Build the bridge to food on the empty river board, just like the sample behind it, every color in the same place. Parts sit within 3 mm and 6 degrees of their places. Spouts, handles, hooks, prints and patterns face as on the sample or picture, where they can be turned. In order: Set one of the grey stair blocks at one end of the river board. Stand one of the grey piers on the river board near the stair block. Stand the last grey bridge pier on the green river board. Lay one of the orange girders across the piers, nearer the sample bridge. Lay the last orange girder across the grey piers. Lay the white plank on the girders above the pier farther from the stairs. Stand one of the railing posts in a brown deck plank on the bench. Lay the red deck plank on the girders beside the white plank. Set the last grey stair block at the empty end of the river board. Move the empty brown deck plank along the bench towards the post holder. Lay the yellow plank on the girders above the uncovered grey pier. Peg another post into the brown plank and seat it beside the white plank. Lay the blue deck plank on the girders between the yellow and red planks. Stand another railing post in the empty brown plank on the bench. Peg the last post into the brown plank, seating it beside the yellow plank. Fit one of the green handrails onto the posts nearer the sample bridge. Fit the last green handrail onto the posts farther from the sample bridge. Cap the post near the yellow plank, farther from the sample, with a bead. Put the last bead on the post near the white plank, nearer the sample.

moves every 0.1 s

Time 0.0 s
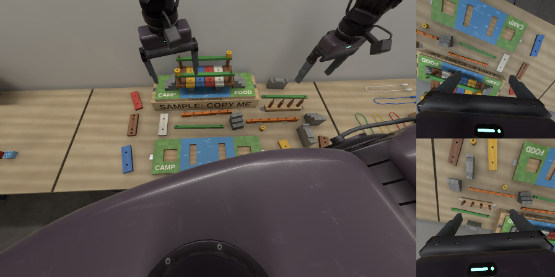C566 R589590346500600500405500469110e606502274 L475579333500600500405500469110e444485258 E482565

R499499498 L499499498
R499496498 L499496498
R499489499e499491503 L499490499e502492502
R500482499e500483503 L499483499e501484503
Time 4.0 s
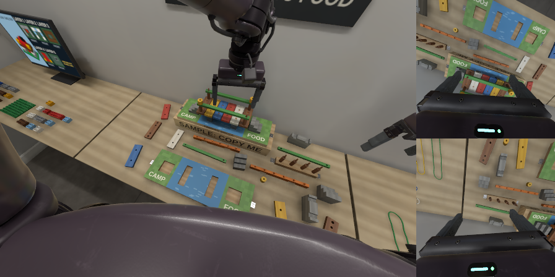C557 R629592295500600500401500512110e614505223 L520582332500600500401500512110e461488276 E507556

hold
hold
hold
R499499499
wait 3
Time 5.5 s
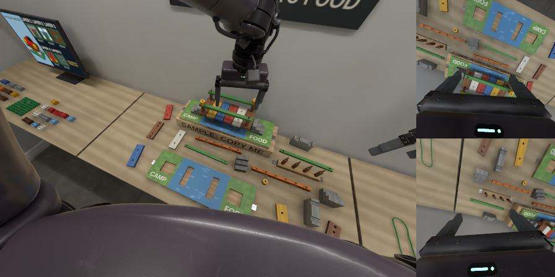C557 R630592295490599512400490501110e617511214 L521581331500600500401500513110e461488277 E508556

R497500505508492504500e510519491
R495500507509491505500e510522491
R493500508510489505500e510524492
R491500510511488504500e510525493
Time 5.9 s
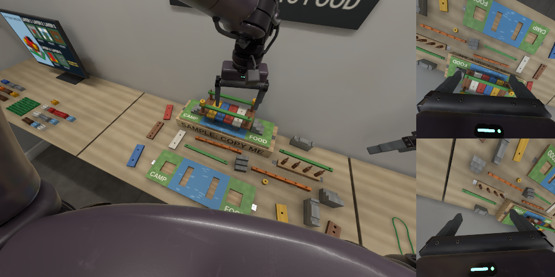C557 R628593299480595524403484484110e621521209 L521581332500600500401500513110e461488277 E508556

R488500513512487504500e510527496
R485499517513485504500e511530500 L498500499
R482498520514484503500e510530503
R480497522514483502500e510530507
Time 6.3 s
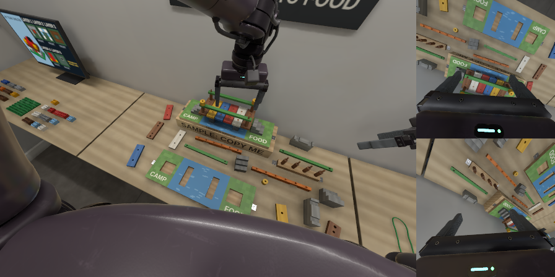C557 R622593307468587536410485458110e625533208 L521582332500600500401500513110e461488277 E508556

R476498522514481502500e509529512
R471505520512480503500e508528517
R467514516509479503500e508528521
R463517515509478502500e506526525
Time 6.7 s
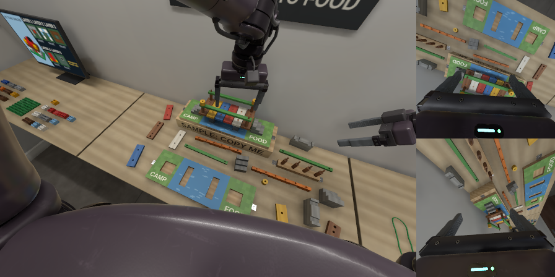C557 R609597316452579538429490430110e629545214 L521582332500600500401500513110e461488277 E508556

R459515516509476501500
R456511516509475499500
R456510514509474498500e502514533
R457507513510473497500e500507535
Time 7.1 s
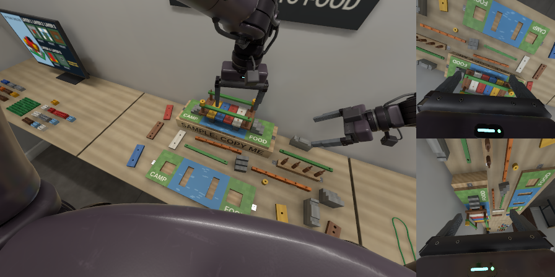C557 R590602323440575527462503407110e630553227 L521582331500600500401500513110e461488276 E508556

R459503512510473495500e497499536
R461503510510474493500e497496536
R465501508510474492500e494492535
R471501505509474492500e494486533
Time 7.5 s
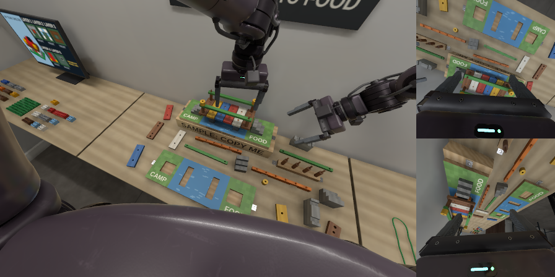C557 R574604327440579513504519402110e628552242 L521582331500600500401500513110e461488276 E508556

R476500504509475490500e491482531
R482500503508476489500e490479529
R488500501507477488500e488475526
R495498501507479488500e487474522
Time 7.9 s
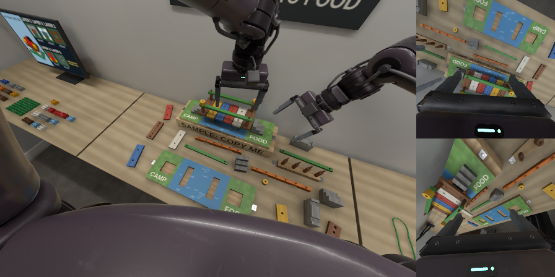C557 R568604329451587503543527413110e624542254 L521582331500600500401500513110e461488276 E508556

R500497501506480487500e487472518
R505496501505482487500e486472516
R509494501505483487500e486473512
R513492501504485487500e485473510
